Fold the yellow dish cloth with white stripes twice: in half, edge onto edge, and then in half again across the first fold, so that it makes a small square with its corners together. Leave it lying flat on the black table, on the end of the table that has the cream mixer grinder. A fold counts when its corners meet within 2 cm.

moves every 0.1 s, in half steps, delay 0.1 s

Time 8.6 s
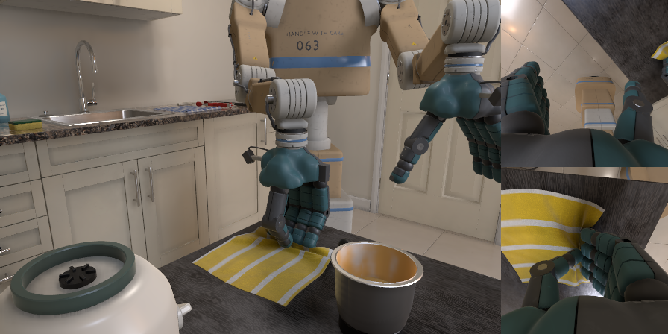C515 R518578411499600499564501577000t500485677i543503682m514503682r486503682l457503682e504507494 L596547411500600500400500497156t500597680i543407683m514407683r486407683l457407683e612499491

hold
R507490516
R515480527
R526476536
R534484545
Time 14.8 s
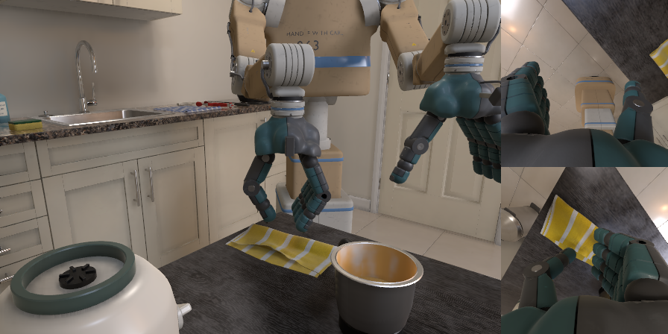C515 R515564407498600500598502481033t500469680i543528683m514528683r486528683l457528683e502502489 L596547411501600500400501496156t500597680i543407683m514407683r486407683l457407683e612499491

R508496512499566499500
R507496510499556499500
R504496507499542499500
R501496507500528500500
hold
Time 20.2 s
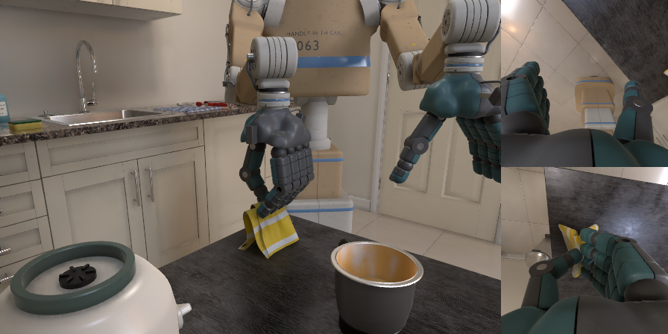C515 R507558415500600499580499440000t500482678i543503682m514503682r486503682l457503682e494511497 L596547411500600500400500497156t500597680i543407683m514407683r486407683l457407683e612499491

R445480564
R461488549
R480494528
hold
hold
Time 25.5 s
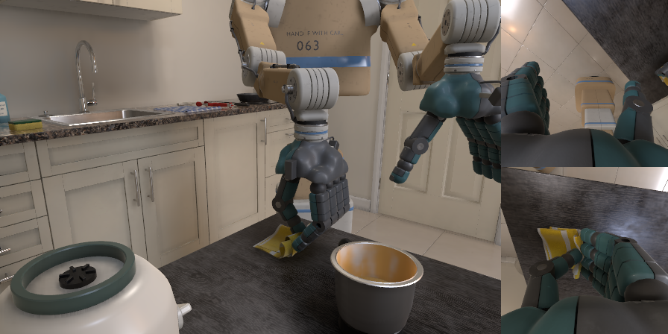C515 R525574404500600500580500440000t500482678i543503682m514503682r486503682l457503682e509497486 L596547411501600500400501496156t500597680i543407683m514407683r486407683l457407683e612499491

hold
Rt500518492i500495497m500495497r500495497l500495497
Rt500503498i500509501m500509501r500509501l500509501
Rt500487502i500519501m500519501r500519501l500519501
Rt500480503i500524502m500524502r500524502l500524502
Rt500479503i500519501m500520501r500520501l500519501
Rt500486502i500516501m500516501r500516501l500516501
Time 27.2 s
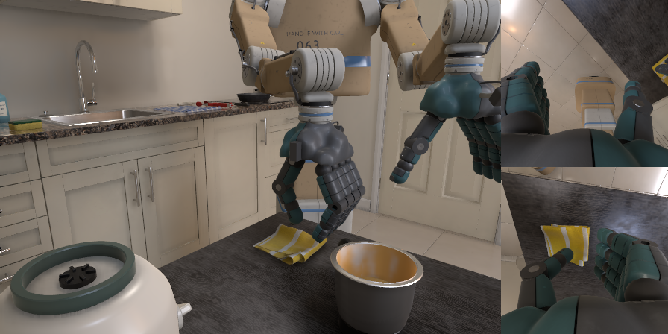C515 R528561404500600500580500440044t500464680i543534684m514534684r486534684l457534684e509497487 L596547411500600500400500497156t500597680i543407683m514407683r486407683l457407683e612499491

R501418535
R498428547
R496446545
R496468537
R495484524
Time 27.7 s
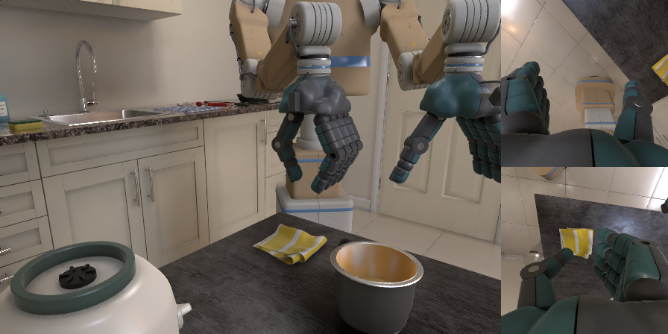C515 R528545414500600499580499440044t500464680i543534684m514534684r486534684l457534684e508504492 L596547411500600500400500497156t500597680i543407683m514407683r486407683l457407683e612499491

hold
R498496504
hold
hold
hold
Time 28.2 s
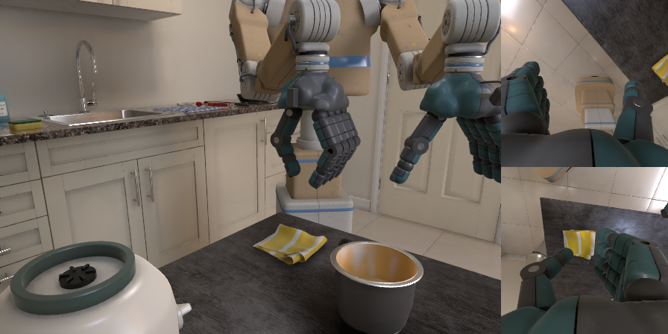C515 R528545415500600500580500440044t500464680i543534684m514534684r486534684l457534684e508505492 L596547411501600500400501496156t500597680i543407683m514407683r486407683l457407683e612499491

hold
hold
hold
hold
hold
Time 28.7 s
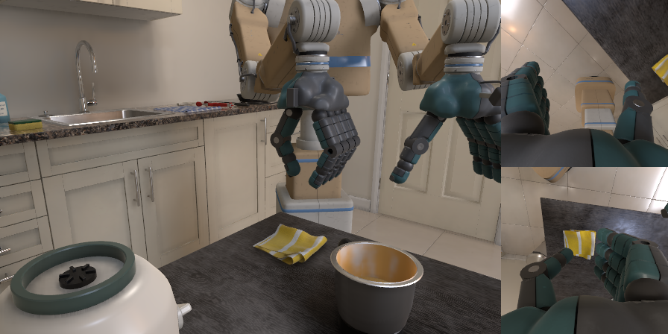C515 R527545415500600500580500440044t500464680i543534684m514534684r486534684l457534684e508505492 L596547411501600500400501496156t500597680i543407683m514407683r486407683l457407683e612499491

done
